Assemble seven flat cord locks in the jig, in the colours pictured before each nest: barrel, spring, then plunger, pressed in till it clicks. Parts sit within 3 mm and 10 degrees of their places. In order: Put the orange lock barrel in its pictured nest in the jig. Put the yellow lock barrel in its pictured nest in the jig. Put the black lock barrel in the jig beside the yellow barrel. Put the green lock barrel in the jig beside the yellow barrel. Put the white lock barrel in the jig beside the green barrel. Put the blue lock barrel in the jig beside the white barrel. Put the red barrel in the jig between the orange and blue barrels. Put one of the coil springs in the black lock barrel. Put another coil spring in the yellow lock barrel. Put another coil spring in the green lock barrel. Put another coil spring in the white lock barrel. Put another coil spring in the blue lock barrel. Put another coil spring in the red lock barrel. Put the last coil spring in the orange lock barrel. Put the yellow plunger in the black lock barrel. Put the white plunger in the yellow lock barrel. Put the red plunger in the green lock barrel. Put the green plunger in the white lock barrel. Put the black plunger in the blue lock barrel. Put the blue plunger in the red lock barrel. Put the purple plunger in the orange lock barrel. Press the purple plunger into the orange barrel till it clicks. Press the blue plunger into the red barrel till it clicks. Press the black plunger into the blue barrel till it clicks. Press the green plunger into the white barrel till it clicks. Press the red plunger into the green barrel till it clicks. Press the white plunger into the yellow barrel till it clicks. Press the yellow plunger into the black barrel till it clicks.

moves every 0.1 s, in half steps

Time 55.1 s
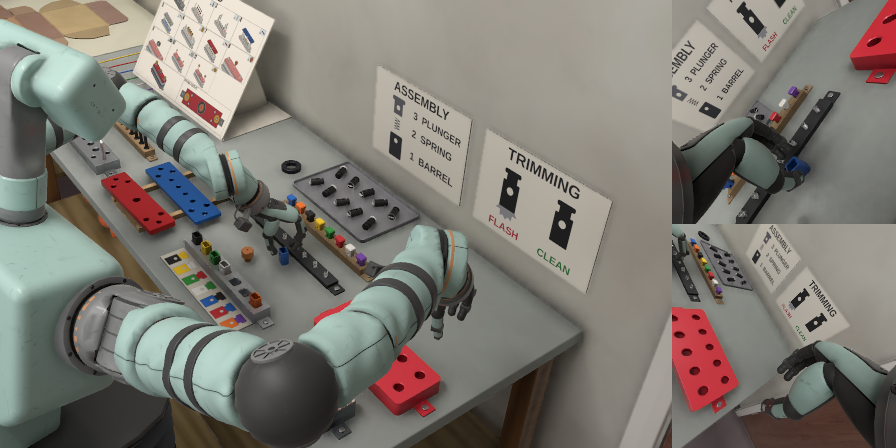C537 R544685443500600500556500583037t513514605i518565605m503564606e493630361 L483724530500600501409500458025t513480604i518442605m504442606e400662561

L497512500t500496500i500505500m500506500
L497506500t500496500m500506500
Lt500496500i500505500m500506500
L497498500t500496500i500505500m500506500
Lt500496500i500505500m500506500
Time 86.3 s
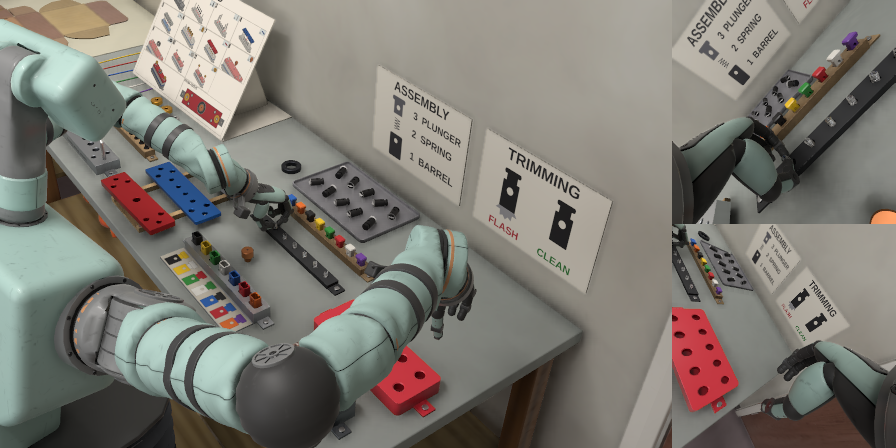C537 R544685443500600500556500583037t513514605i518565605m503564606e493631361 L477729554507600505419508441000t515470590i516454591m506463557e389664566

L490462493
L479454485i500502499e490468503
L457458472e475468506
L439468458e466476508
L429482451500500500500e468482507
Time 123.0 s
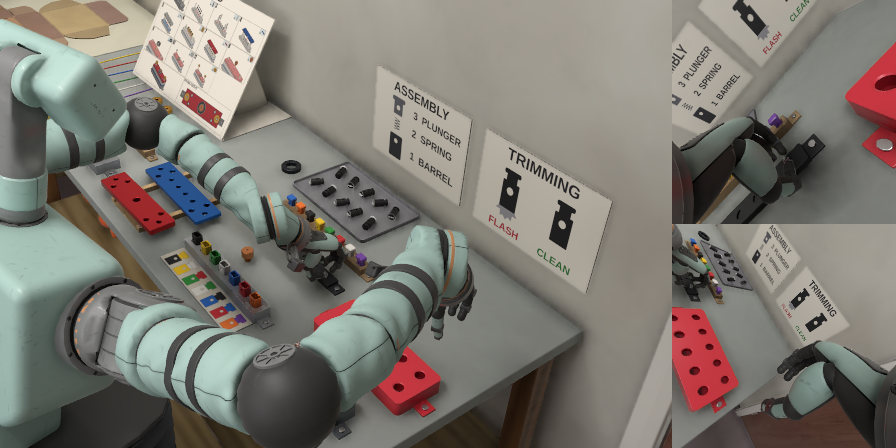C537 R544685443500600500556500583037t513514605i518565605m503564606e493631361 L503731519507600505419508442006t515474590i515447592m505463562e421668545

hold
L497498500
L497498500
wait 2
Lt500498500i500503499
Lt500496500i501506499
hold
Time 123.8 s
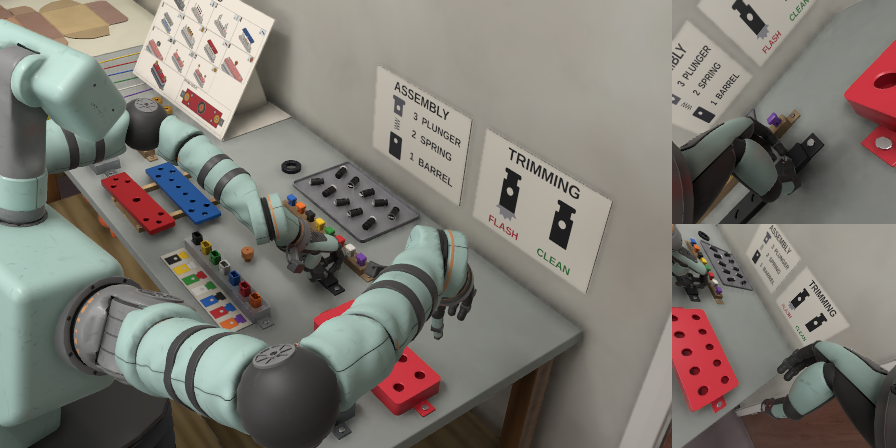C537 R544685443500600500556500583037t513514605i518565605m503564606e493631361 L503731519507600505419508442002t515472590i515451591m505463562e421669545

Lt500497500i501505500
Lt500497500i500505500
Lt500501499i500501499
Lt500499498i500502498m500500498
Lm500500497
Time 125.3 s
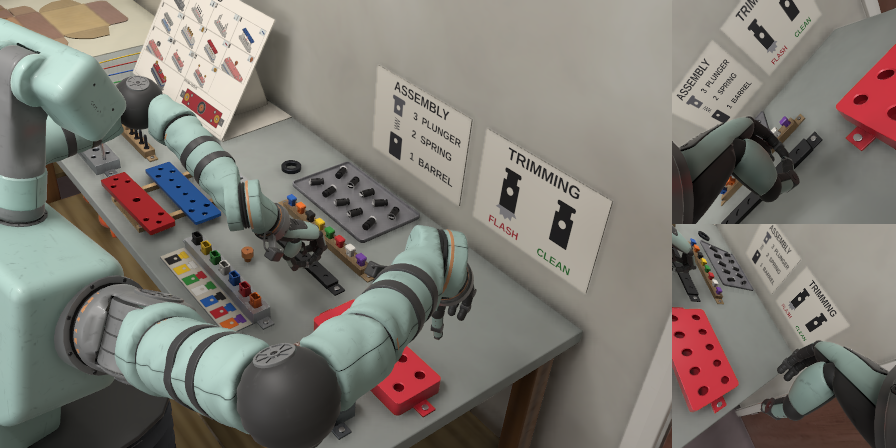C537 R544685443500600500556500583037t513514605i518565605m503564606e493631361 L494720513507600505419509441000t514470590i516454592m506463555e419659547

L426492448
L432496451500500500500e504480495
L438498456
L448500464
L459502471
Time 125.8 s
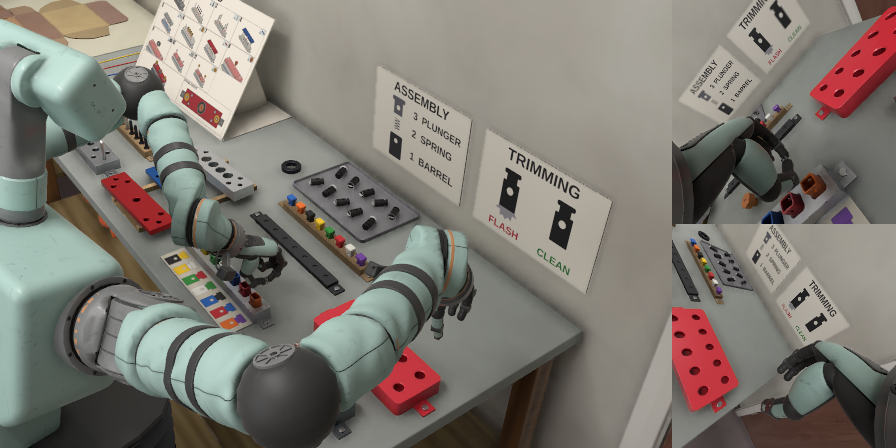C537 R544685443500600500556500583037t513514605i518565605m503564606e493631361 L476719499508600505420509441000t514470590i516454592m506463555e420654546

L469504478
L478506484
L486504491
L492502496
hold
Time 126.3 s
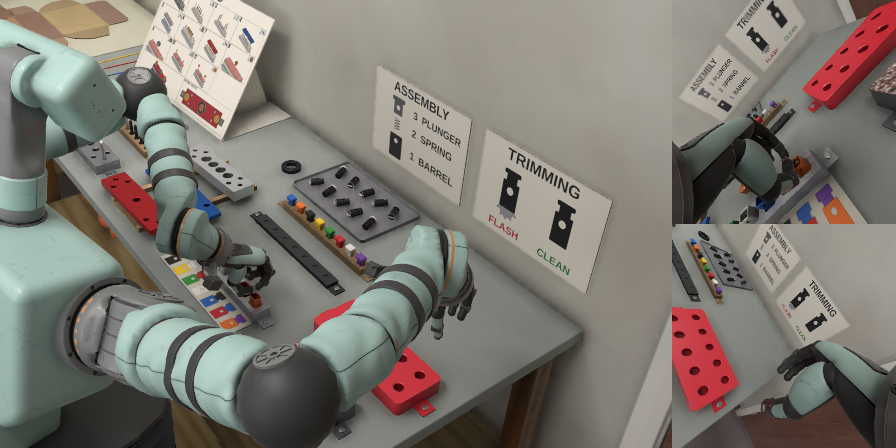C537 R544685443500600500556500583037t513514605i518565605m503564606e493631361 L472721496507600506420509441000t514470590i516454592m506463555e421654544

L497500500
hold
hold
hold
L500500500
L500504500
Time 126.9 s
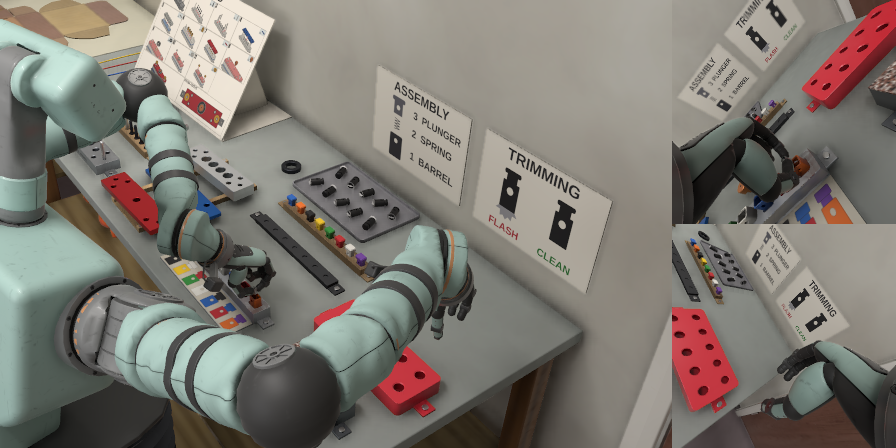C537 R544685443500600500556500583037t513514605i518565605m503564606e493631361 L473722496507600505420509441000t514470590i516454592m506463555e421654544

L500508500
L499506498
L497502500
L497500500
L497500500
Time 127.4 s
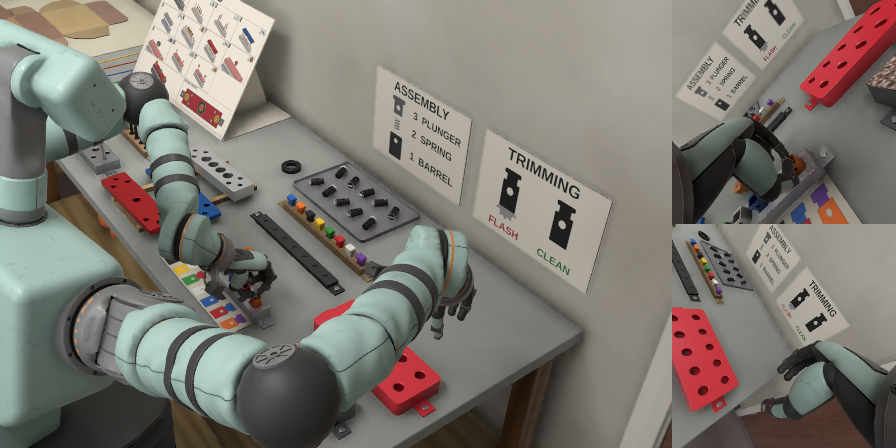C537 R544685443500600500556500583037t513514605i518565605m503564606e493631361 L473723496507600505420509441000t514470590i516454592m506463555e422656544

hold
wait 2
Lt500498499i500502499
L497498500t501500500i500501500
Lt500501500i500499500
Lt500502500i500498500
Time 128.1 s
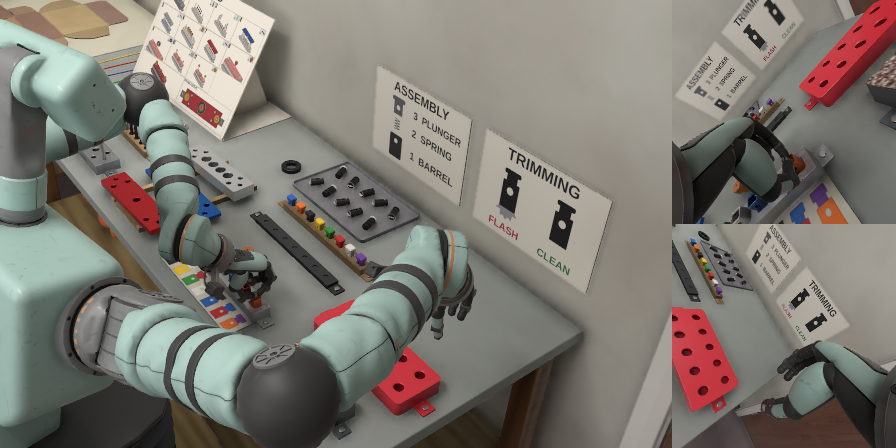C537 R544685443500600500556500583037t513514605i518565605m503564606e493631361 L473724496507600505420509441000t515471590i515454592m506463555e422656544

Lt500502500i500497500
Lt500503500i500497500
Lt500508500i499490500m500500503
L497496500t499512501i498486500m500500505
L497484500t499512501i498486500m500500505
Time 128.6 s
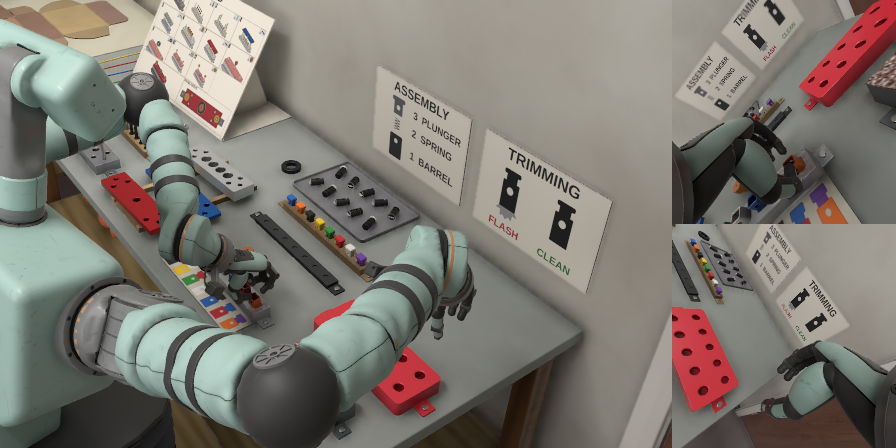C537 R544685443500600500556500583037t513514605i518565605m503564606e493631361 L473724496507600505420509441012t514478590i515444592m506464557e422656544

L497468502t499509501m500500504
L494448509498500501500t499504499m500500503
L489432523497500502500
L482432546496500505500t500500499
L474442569496500505500
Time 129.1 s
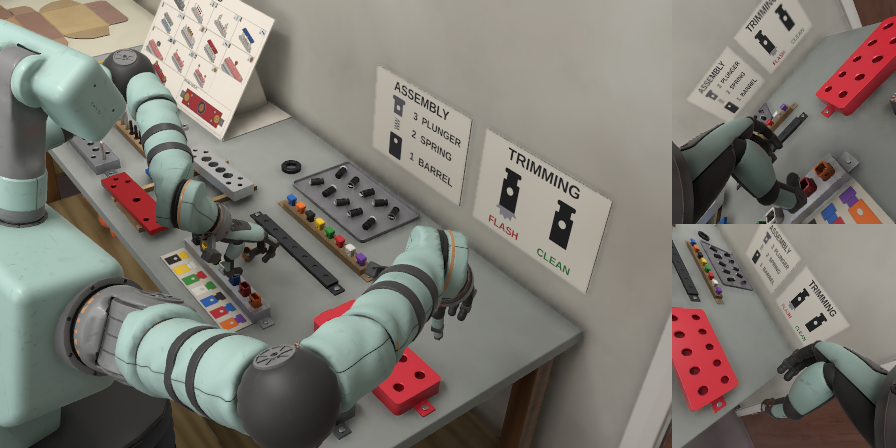C537 R544685442500600500556500583037t513514605i518565605m503564606e493631361 L471710502505600503419506441024t513486590i513435592m506464562e414646549

L470460584496500505500
L470478587496500505500
L471490576496500505500
L476496562
L482498546500498503500
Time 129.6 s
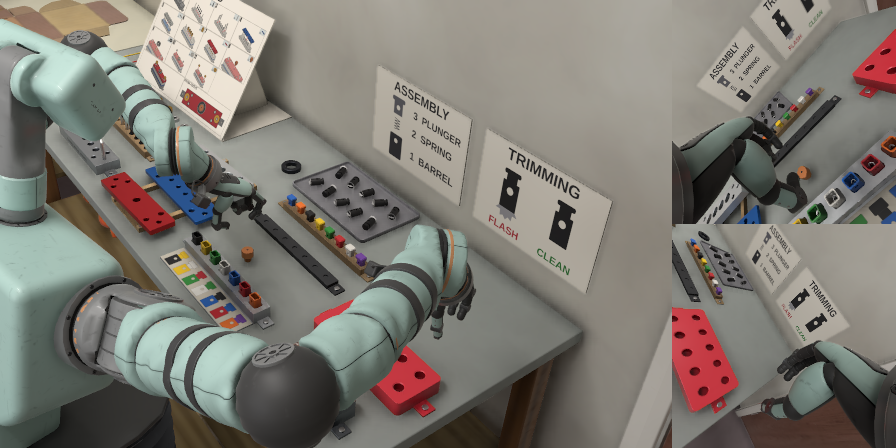C537 R544685443500600500556500583037t513514605i518565605m503564606e493631361 L463705523501600500419501441024t513486590i513435592m506464562e393646563

L487498532
L491496519
L494496509
hold
hold
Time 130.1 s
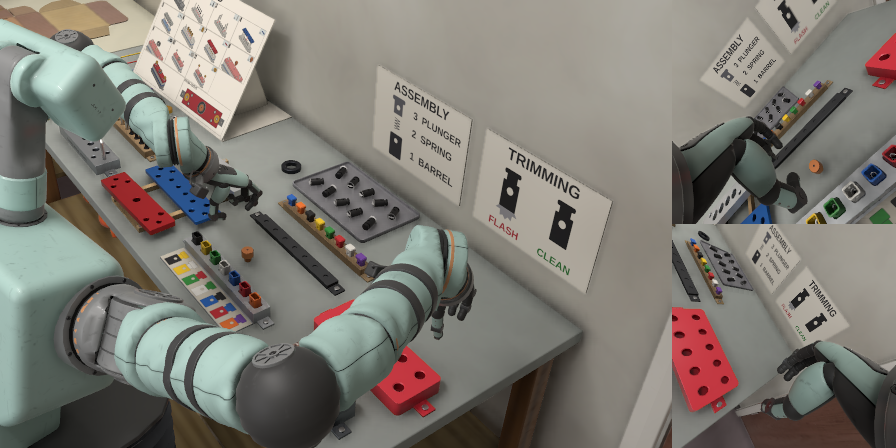C537 R544685443500600500556500583037t513514605i518565605m503564606e493631361 L462704528500600500420500441024t513486590i513435592m506464562e388647564

L497498500
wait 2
Lt500501503i500497504m499500504
Lt502507510i500489511m499497518
Lt501516513i502481512m498479536
Lt499522510i503480508m498459538
Lt499517504i505488502m499451525
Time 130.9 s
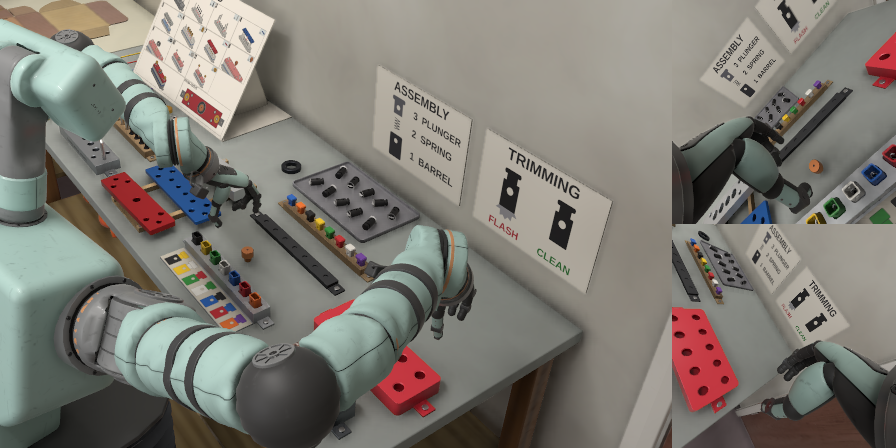C537 R544685443500600500556500583037t513514605i518565605m503564606e493631361 L462705528500600500420500441046t515496602i514420604m504456589e388647564

Li503495500m500464509
Lt499504499m500481501
hold
Lm500497500
hold
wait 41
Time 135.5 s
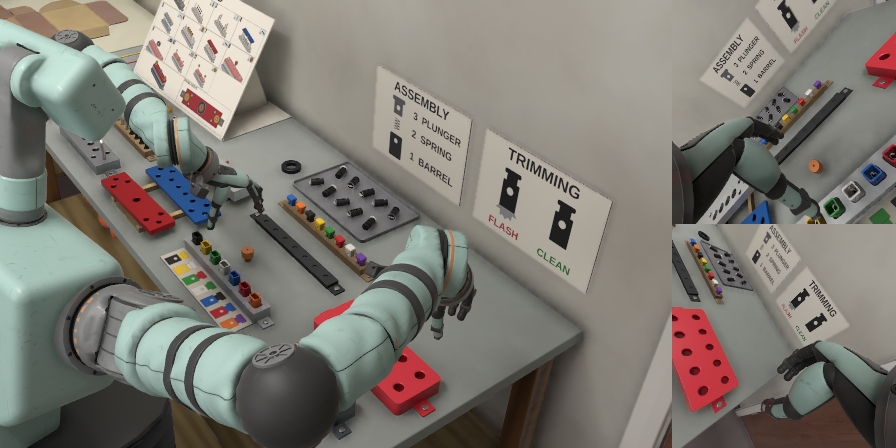C537 R544685443500600500556500583037t513514605i518565605m503564606e493631361 L462705528500600500420500441081t512511603i517411604m503411606e388647564

L508498507t500496501i500503501m500501500
L521498515t500488502i500509501m500507500
L539496526t500483501i500514501m500512500
L555496537i500512500m500511500
L566498546t500489500i500510500m500511500
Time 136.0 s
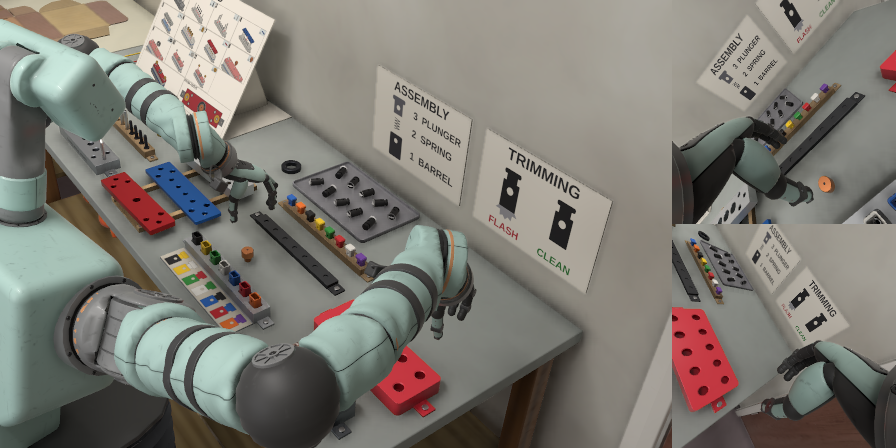C537 R544685443500600500556500583037t513514605i518565605m503564606e493631361 L470705534499600500420499441061t513496605i517424606m503421606e391649564

L574498550502502499500i500511500m500512500
L578500552t500493500i500504500m500512500
L578506552t500494500i500504500m500505500
L573518548i500503500m500505500
L564530542m500501500
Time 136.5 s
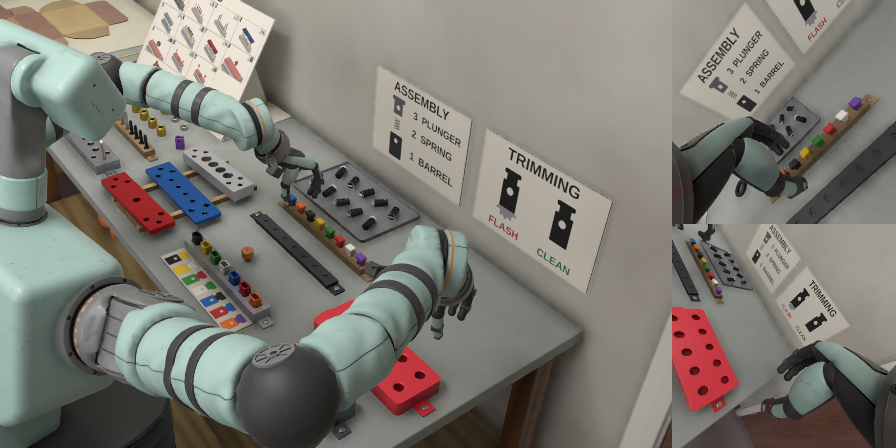C537 R544685443500600500556500583037t513514605i518565605m503564606e493631361 L492707548499600500419499441041t513487605i517433606m503433606e403656559

L544540529m500503500
L526544518t500496499i500503499m500502499
L512538509t501500500i500501500m500501500
L502528503t500501500
L498516501t500502500
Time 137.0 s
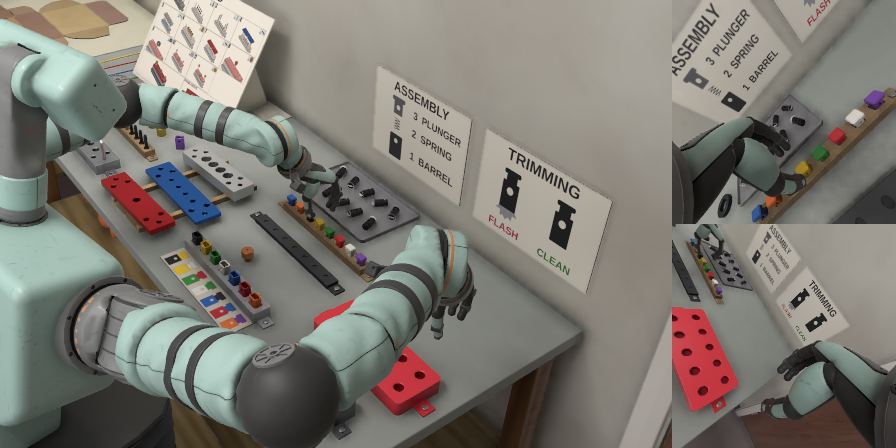C537 R544685443500600500556500583037t513514605i518565605m503564606e493631361 L500718553499600500419499441036t513485604i517436605m503435605e408664556

L497506500
hold
hold
L497498500
hold
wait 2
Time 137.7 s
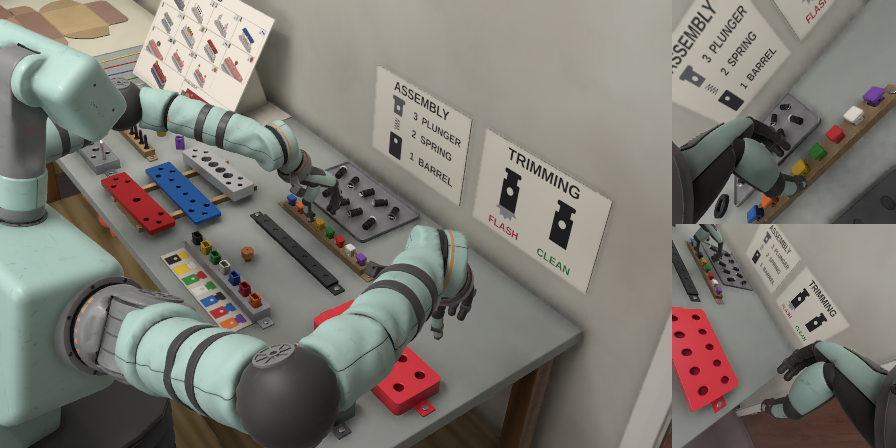C537 R544685443500600500556500583037t513514605i518565605m503564606e493631361 L500720553500600500419500441038t513486604i517436606m503435606e408665556

L494504499t500495501i500506500m500506500
L494512499499500498500
L497514500t500495500i500506500m500506500
L497512500t500494500i501506500m500506500
L497510500t500494500i501506500m500506500
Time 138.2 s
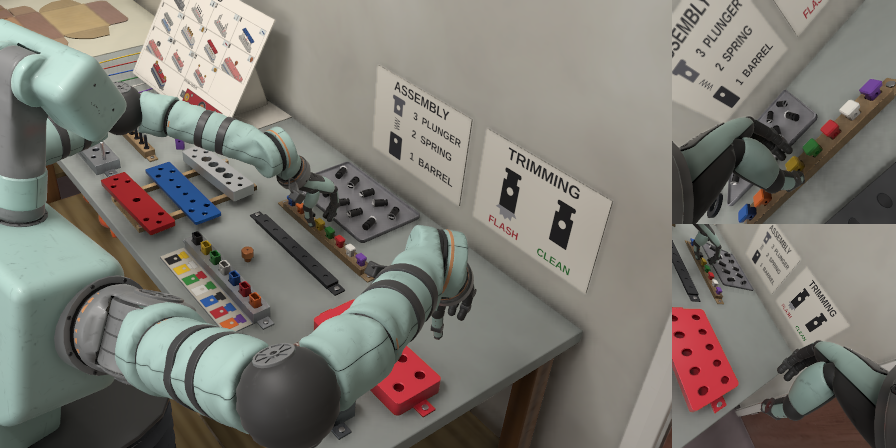C537 R544685443500600500556500583037t513514605i518565605m503564606e493631361 L499723553500600500419500441024t513480605i518444606m503443606e408667556

L497506500t500495500i500506500m500506500
Lt500495500i500506500m500506500
Lt500494500i500506500m500506500
Lt500494500i500507500m500506500
Lt500499499i500502499
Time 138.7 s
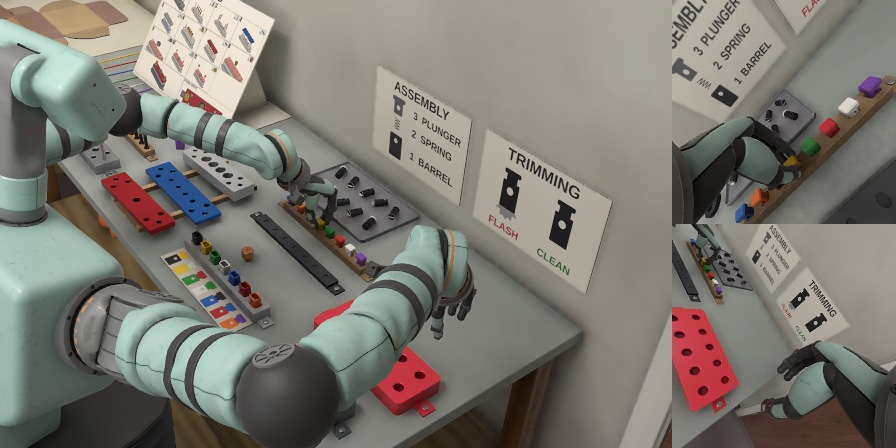C537 R544685443500600500556500583037t513514605i518565605m503564606e493631361 L499724553500600500419500441012t513474605i518450606m503450606e408668556

Lt500494498i499504498m500502498
L497496500t500491497i499505498m500502498
L496486498
L496470498
L492452499t501492498
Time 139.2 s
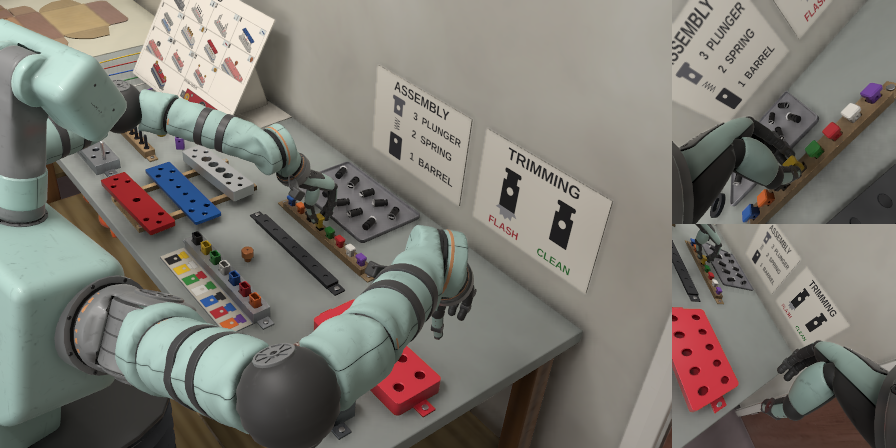C537 R544685443500600500556500583037t513514605i518565605m503564606e493631361 L499721552500600500419500441011t513474605i517451606m503450606e408667557

L482442496i500506498
L452452488
L421470481e444470532
L407486479
L406494477
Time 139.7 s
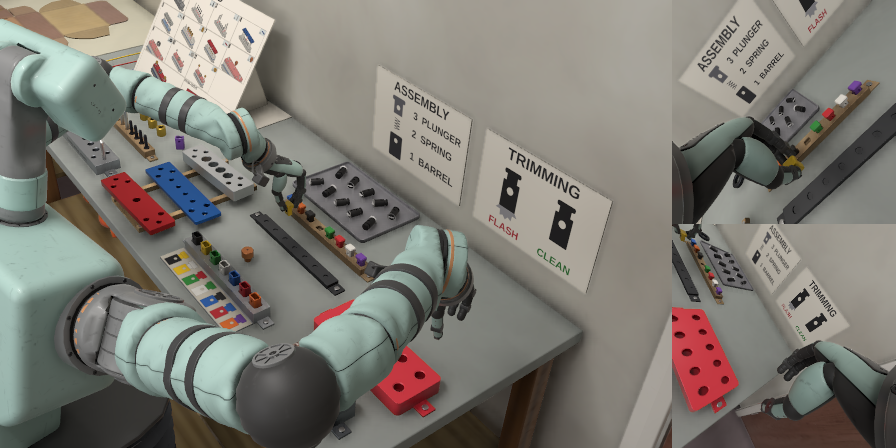C537 R544685443500600500556500583037t513514605i518565605m503564606e493631361 L482712548501600500419501441011t513474605i518451606m503450606e396658563

L406498477
L405498476
L405498476
L406498477
L409500478
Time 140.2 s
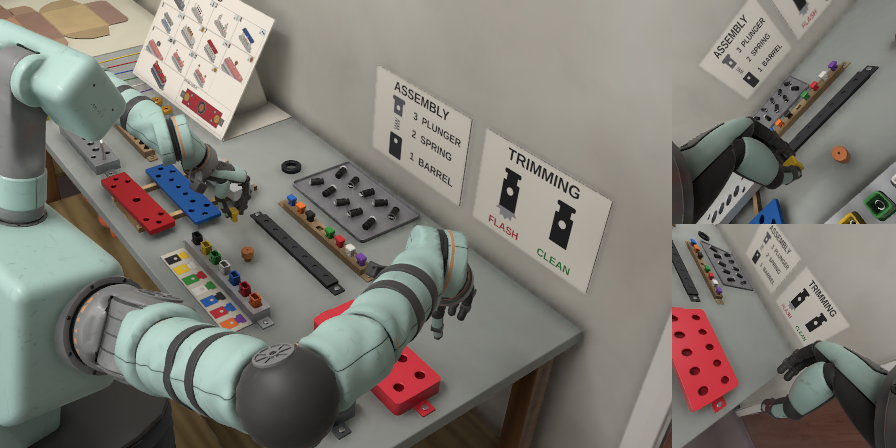C537 R544685443500600500556500583037t513514605i518565605m503564606e493631361 L457711542501600500419501441011t513474605i518451606m503450606e377655568

L415500479
L427498482
L439500485
L463510490
L485518496
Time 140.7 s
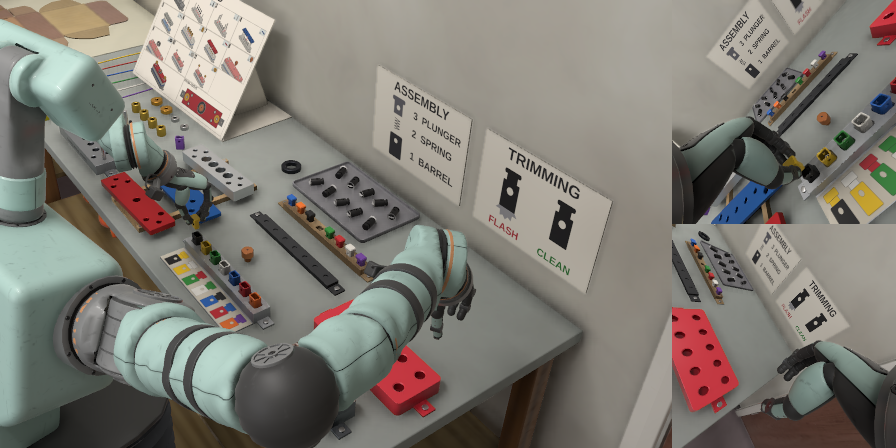C537 R544685443500600500556500583037t513514605i518565605m503564606e493631361 L442713538501600500419501441011t513474605i518451606m503450606e364654569

L497514500
L500506500
hold
L497498500
hold
hold
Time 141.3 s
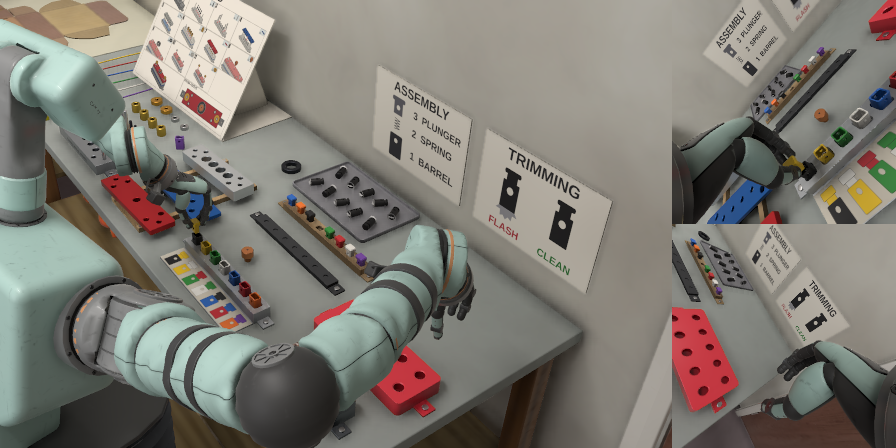C537 R544685443500600500556500583037t513514605i518565605m503564606e493631361 L442715538500600500419500441011t513474605i518451606m503450606e364655569

hold
L499502498499498498500
L500506500498498497500
L500510500498498497500
L497512500
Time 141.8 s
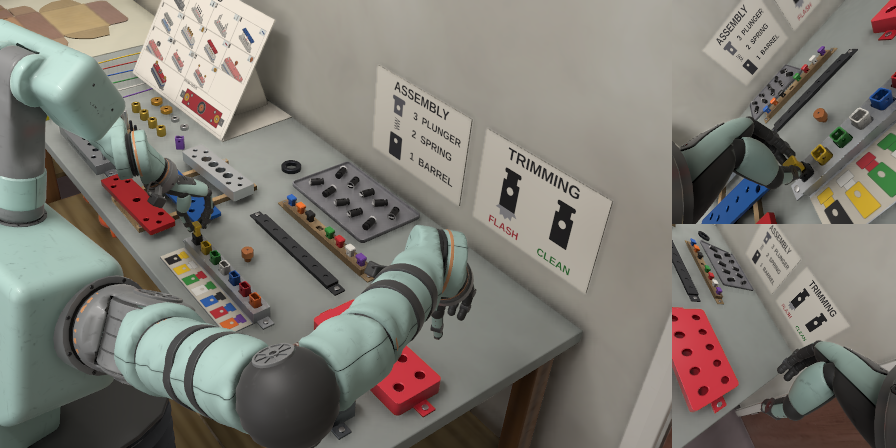C537 R544685443500600500556500583037t513514605i518565605m503564606e493631361 L442717538502600498420500440011t513474605i518451606m503450606e364657569

L497512500
L497510500
L497506500
L497502500
hold
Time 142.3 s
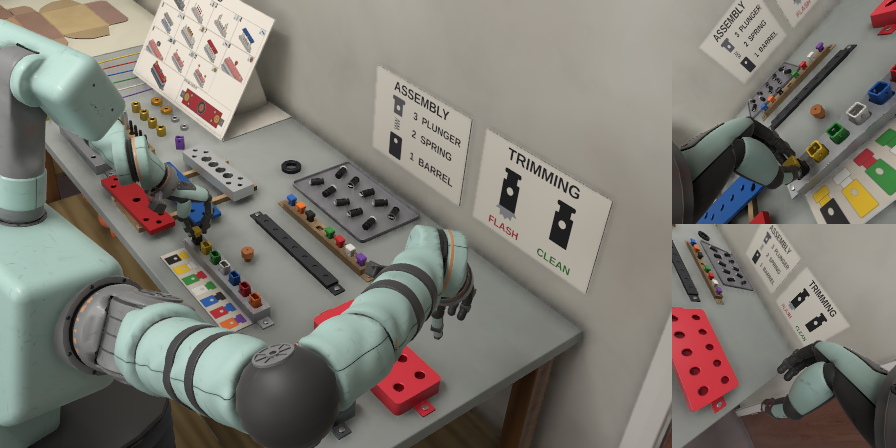C537 R544685443500600500556500583037t513514605i518565605m503564606e493631361 L442720538502600498420501440011t513474605i518451606m503450606e364659570

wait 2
L499498498t500496499i500503499m500501499
Lt500499500i500501500m500501500
Lt500501500i500499500m500499500
L497498500t500502500i500498500m500498500
Lt500502500i500497500m500497500
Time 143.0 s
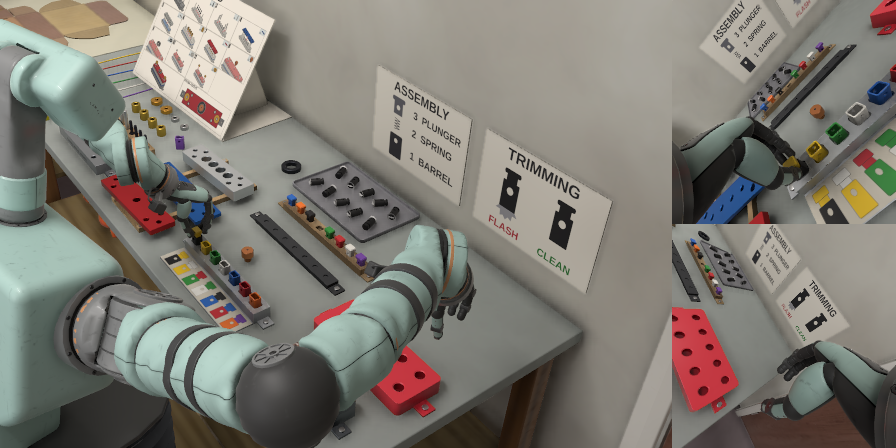C537 R544685443500600500556500583037t513514605i518565605m503564606e493631361 L442720538502600498420501440014t512476605i518450606m503449606e365659570

L497496500t500503500i500497500m500497500
L498484501t500507500i500490500m500491500
L504474502t500511500i500487500m500488500e502478499
L525476507t500508500
L545484514
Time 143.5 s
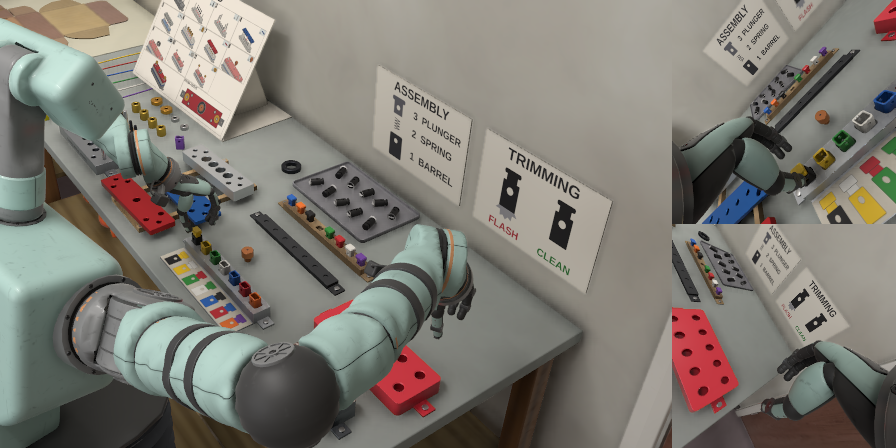C537 R544685443501600500556500583037t513514605i518565605m503564606e493631361 L445716539502600498420501440035t512485605i518437606m503437606e366656569

L555490517i500498499
L559488519
L563492521
L567496520
L571496519
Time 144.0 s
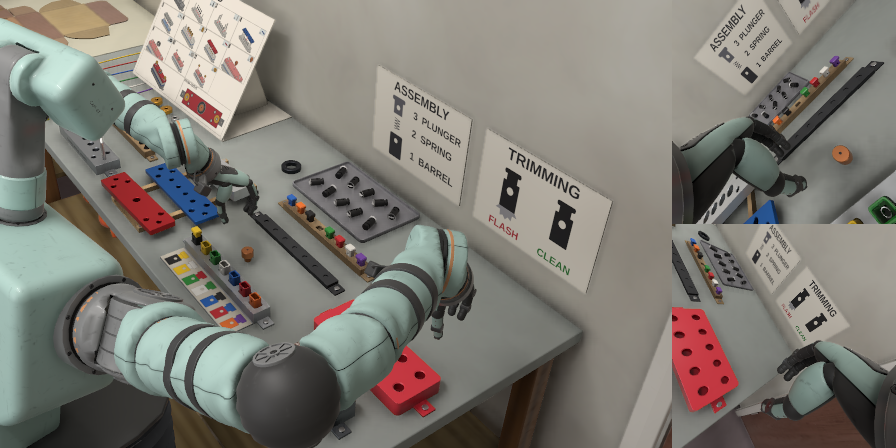C537 R544685443500600500556500583037t513514605i518565605m503564606e493631361 L462715544501600498420500440038t512486605i518435605m503435606e379657568

L571496519502502499500
L566498516
L561498512502500499500
L562496509
L563496508502500499500
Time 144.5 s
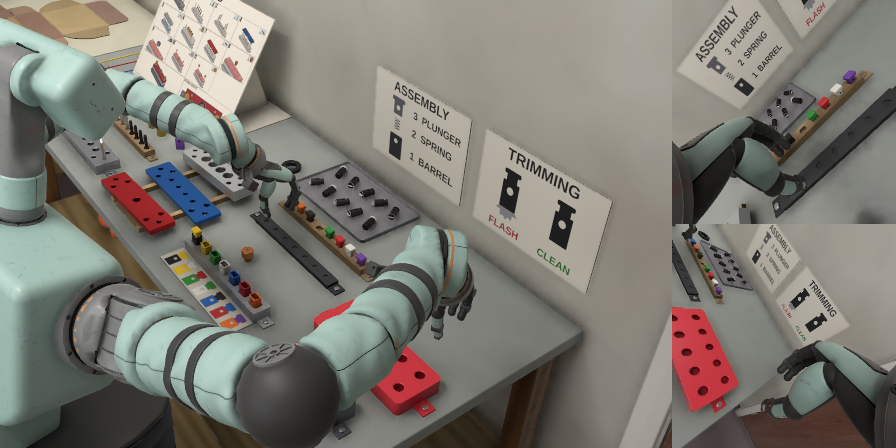C537 R544685443500600500556500583037t513514605i518565605m503564606e493631361 L482715549501600499420500440039t512486605i518435605m503435606e393660564

L576498501
L588498492
L583498478502502499500
L572498466e572504449
L558496454502500499500
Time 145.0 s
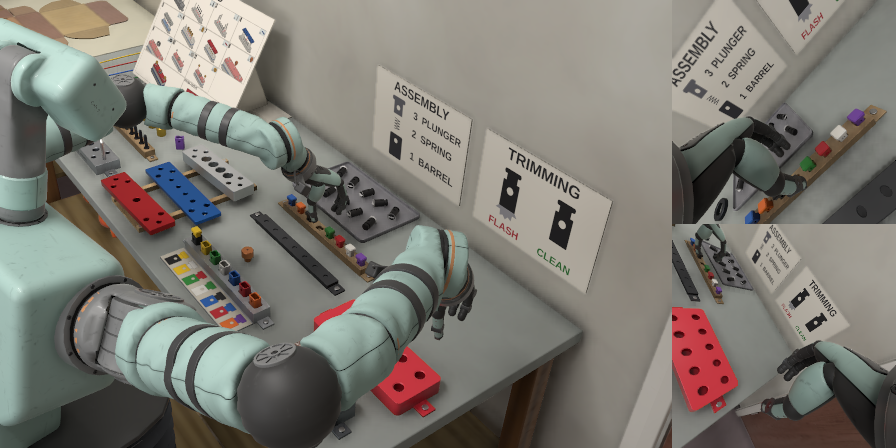C537 R544685443500600500556500583037t513514605i518565605m503564606e493631361 L502715546500600499419499441039t512486605i518435605m503435606e413662553

L548496447
L536502451502500499500
L526508458
L514514472
L504518485
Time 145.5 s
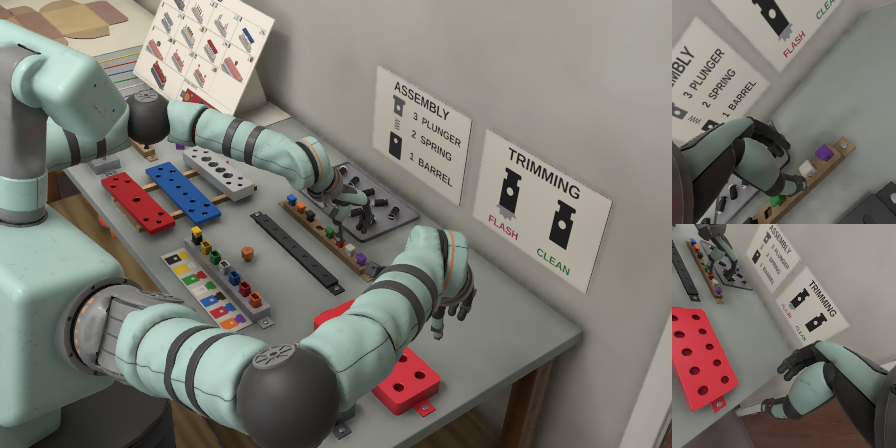C537 R544685442500600500556500583037t513514605i518565605m503564606e493631361 L514717533500600500419500441039t512486605i518435605m503435606e423664542

L500514493
L499506498
hold
hold
hold
L496498501
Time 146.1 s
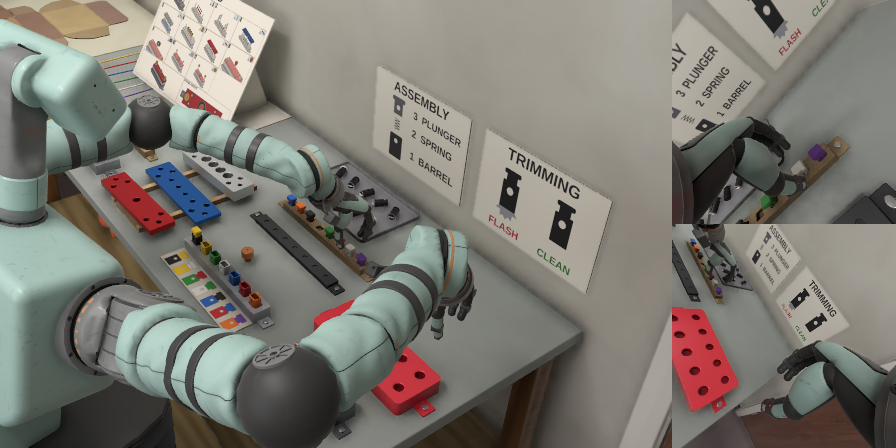C537 R544685443500600500556500583037t513514605i518565605m503564606e493631361 L515720532500600500419500441039t512486605i518435605m503435606e424666542

hold
hold
hold
L496504498t500493499i500505500m500506499
L496512498
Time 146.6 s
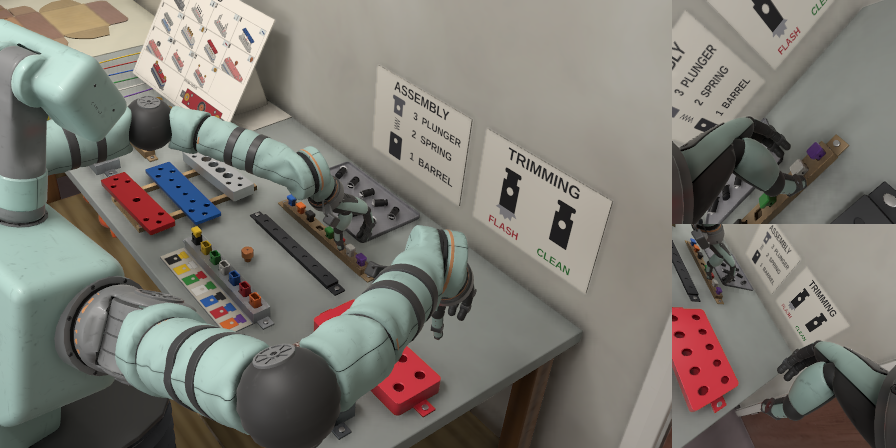C537 R544685443500600500556500583037t513514605i518565605m503564606e493631361 L514721532500600500419500441034t512484605i518437605m503438605e424666542

L494514499t500494500
L496512501t500496500i500504500m500505500
L497508500t500497500i500504500
L497502500t500496500i500504500m500504500
L497498500t500496500i500504500m500505500
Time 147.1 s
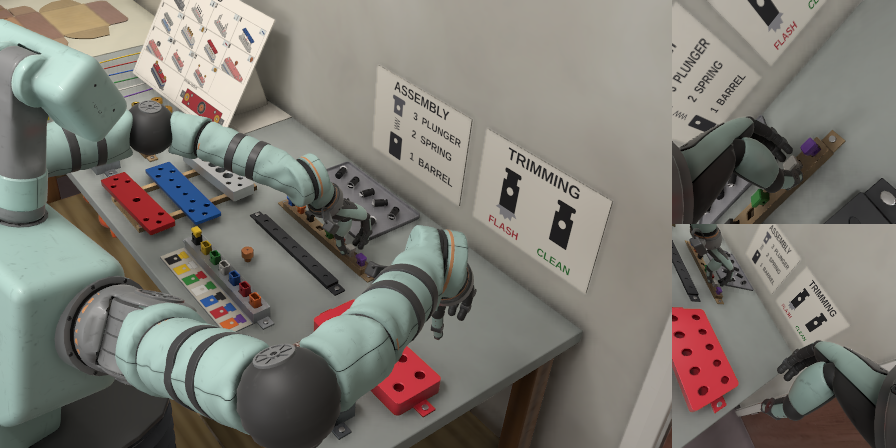C537 R544685443500600500556500583037t513514605i518565605m503564606e493631361 L514724533500600500419500441021t512477604i518444605m503445605e424668541

Lt500496500i500504500
Lt500496500i500504500m500504500
Lt500496500i500504500m500505500
Lt500496500i500505500
Lt500501500i500505500m501500500
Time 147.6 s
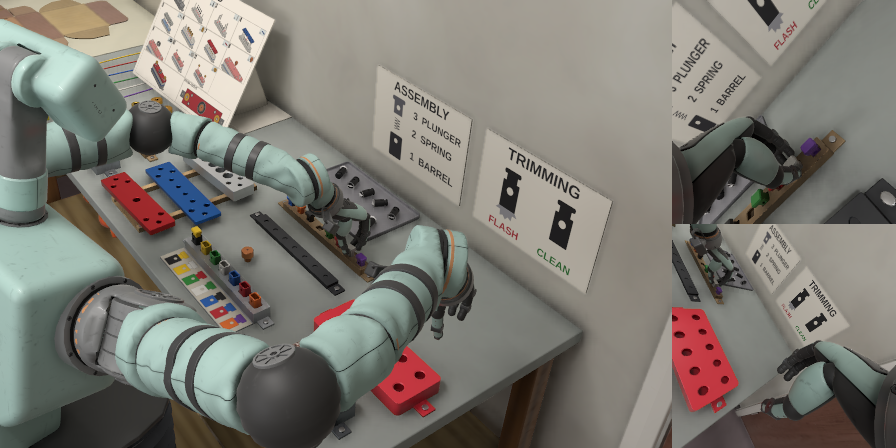C537 R544685443500600500556500583037t513514605i518565605m503564606e493631361 L514724532500600500419500441012t513474605i518448605m503450605e424668541

L497484500t500498500i500501500m501501500
L494468499t501493498i500502499m501502499
L484448499t501490498m500503499
L469438498i499504499m500504499
L439454498e463462540
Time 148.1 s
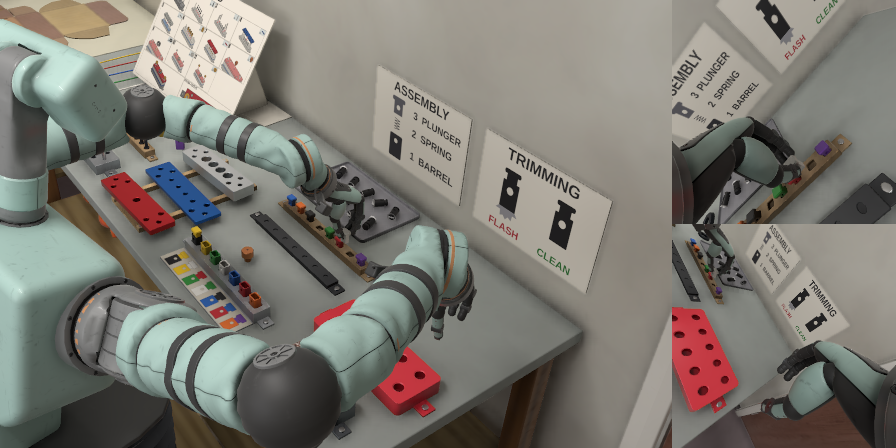C537 R544685443500600500556500583037t513514605i518565605m503564606e493631361 L510713532501600500419501441011t513472605i518449606m504450606e421663545

L410476499
L396490500i500505498
L394496498
L396498497
L395498496
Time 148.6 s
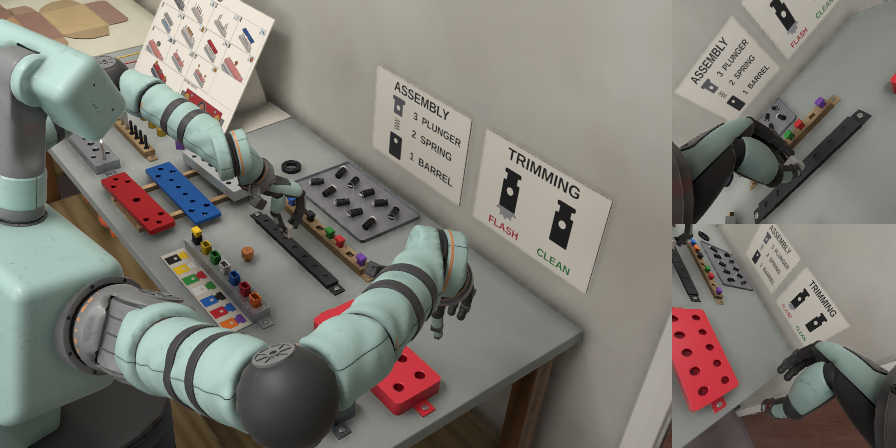C537 R544685443500600500556500583037t513514605i518565605m503564606e493631361 L482711532501600500419501441010t513473605i518449605m504450606e403656559

L393498497
L394498498
L397498499
L402500498
L413500497
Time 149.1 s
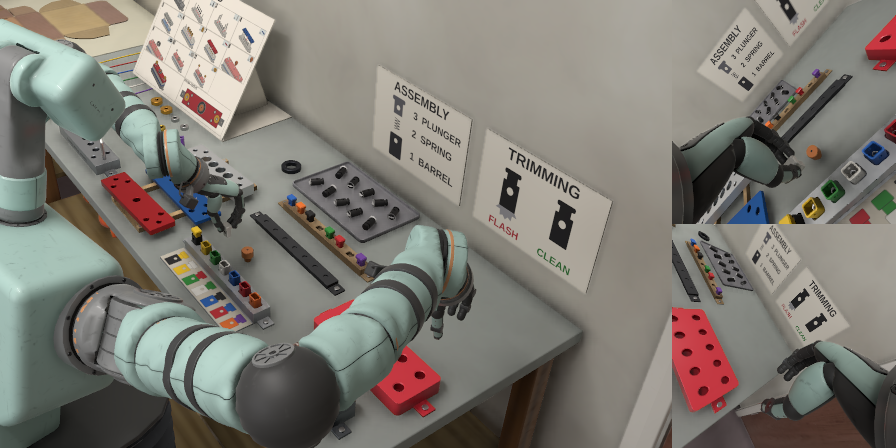C537 R544685443500600500556500583037t513514605i518565605m503564606e493631361 L455711531501600500419501441010t513473605i518449605m504450606e383653567

L429500498
L457510499
L482518499
L494514499500500503500
L497506500
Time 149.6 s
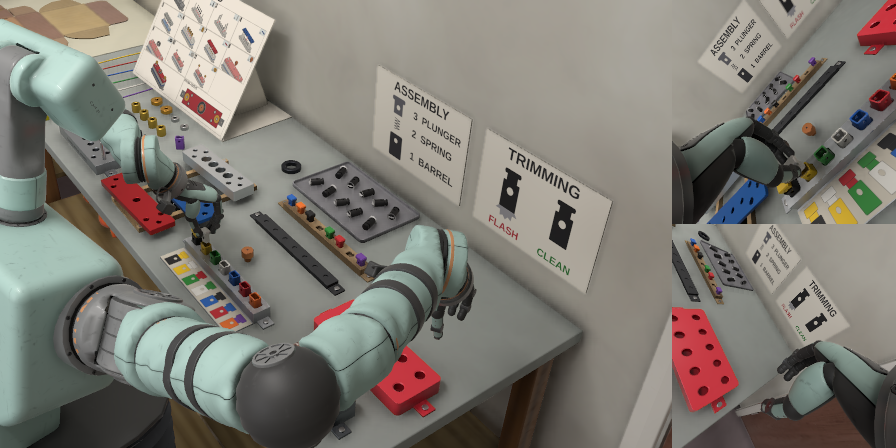C537 R544685443500600500556500583037t513514605i518565605m503564606e494631361 L447715531500600500419500441010t513473605i518449605m504450606e376654568

L497502500500500500500
hold
hold
hold
hold
L499500498504506502500
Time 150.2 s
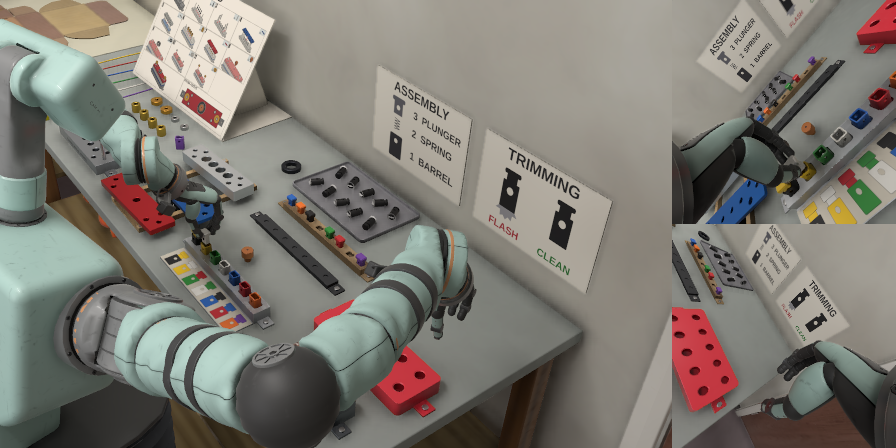C537 R544685443500600500556500583037t513514605i518565605m503564606e493631361 L447715531500600500419500441010t513473605i518449605m504450606e376654568

L499504498511512504500
L497508500508510504500
L497512500
L497512500
L497510500
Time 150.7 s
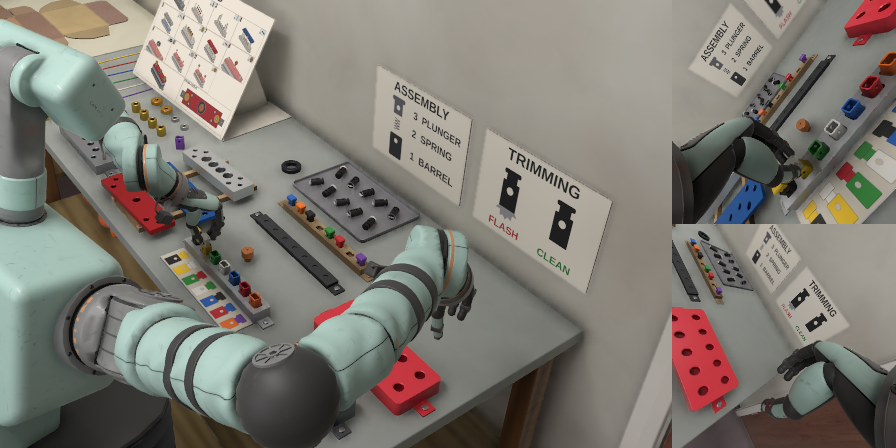C537 R544685443500600500556500583037t513514605i518565605m503564606e493631361 L447718531497600505416500446010t513473605i518449605m504450606e377656568

L497506500
hold
hold
L497498500
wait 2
Lt500494498i500503499
L497500500t500498500i500501500m500501500
Lt500501500i500499500m500499500
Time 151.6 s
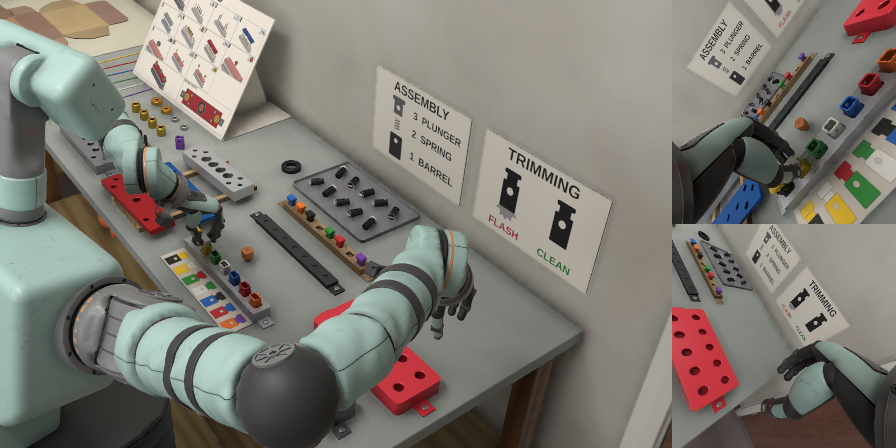C537 R544685443500600500556500583037t513514605i518565605m503564606e493631361 L447720531497600505416500446011t513473605i518449605m504450606e378657568

Lt500501500m500498500
Lt500502500i500498500m500498500
L500496500t500502500i500497500m500497500
L500484500t500505500i500494500m500493500
L503472500t500510499i500489500m500489499
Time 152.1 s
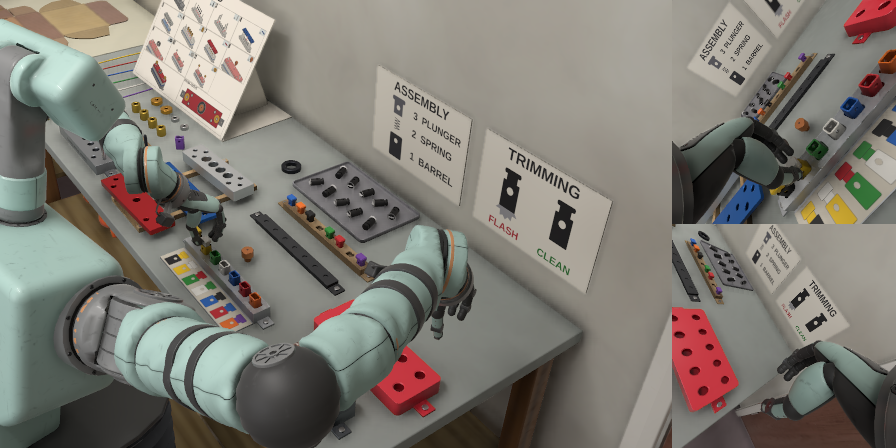C537 R544685443500600500556500583037t513514605i518565605m503564606e493631361 L447719531497600505416500446018t513476605i518446605m504446606e378656568

L531474505t500510499i500490500m500489499
L563480508499498498500
L586488511
L596496511498498497500t500501500
L598498512498496497500e568510477
